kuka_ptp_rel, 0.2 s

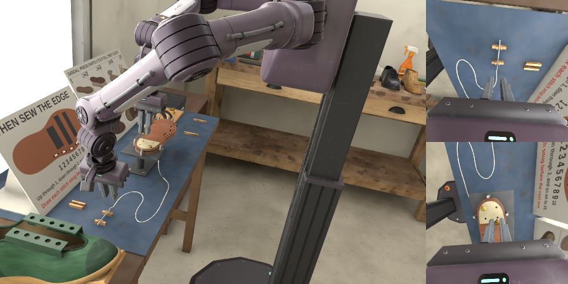R joints 88 -5 -111 74 -69 3 -99, 450 80 159, 0 0 -100, 100 -2 0, 10. L joints 79 56 -120 84 -40 15 29, 458 297 60, 0 -34 -94, 100 -1 0, 14. Torso joints 861. Base. Camera 109 1043 646, 12 -89 -44, -97 -20 14

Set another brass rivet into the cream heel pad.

R: PTP_REL {A1 -0.51, A2 -0.36, A3 -0.57, A4 -1.00, A5 0.55, A6 0.06, A7 -0.99}
R: GRIP(0.4)
